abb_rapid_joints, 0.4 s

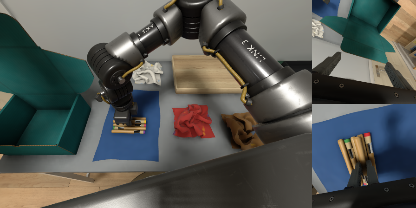R joints 105 -7 -107 108 -68 8 129, 392 30 31, -1 0 -100, 97 -26 0, 14. L joints 168 25 -129 101 -79 41 149, 471 287 466, 40 13 -91, -3 99 13, 110. Torso joints 629. Base. Head -14 55. Camera 120 -17 514, 56 -14 -82, -24 -97 0
T_ROB_R: MoveAbsJ [104.6,-6.7,-107.2,108.3,-67.7,8.3,129.4], vmax, fine, tool0;
T_ROB_R: g_MoveTo 14.1;
T_ROB_L: MoveAbsJ [167.5,25.0,-129.1,100.6,-79.0,40.8,149.0], vmax, fine, tool0;
T_ROB_L: g_MoveTo 110.0;
Set_torso [628.8];
Set_base [0.0,0.0,0.0];
Set_head [-13.9,55.1];

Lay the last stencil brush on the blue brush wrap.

T_ROB_R: MoveAbsJ [104.7,-6.9,-107.2,108.6,-67.8,7.9,129.8], vmax, fine, tool0;
T_ROB_R: g_MoveTo 30.1;
